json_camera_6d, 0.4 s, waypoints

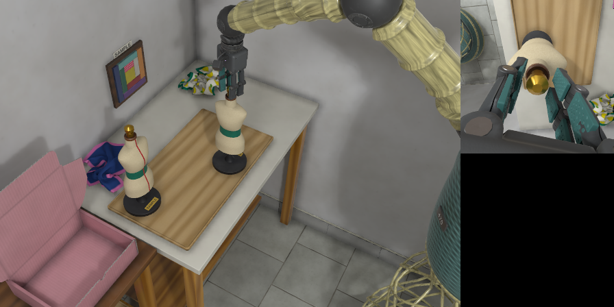R 3 -203 1500, -2 70 72, -61 -57 54, 38. Base. Camera 1276, 1 -70 -72
{"arm": {"position": [0.003, -0.203, 1.500], "rotation": [-0.789, 0.431, -0.438, -0.615, -0.572, 0.543], "gripper": 0.038}, "base": [0.000, 0.000, 0.000]}

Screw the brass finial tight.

{"arm": {"position": [0.003, -0.208, 1.495], "rotation": [-0.790, 0.430, -0.436, -0.612, -0.573, 0.545], "gripper": 0.050}, "base": [0.000, 0.000, 0.000]}
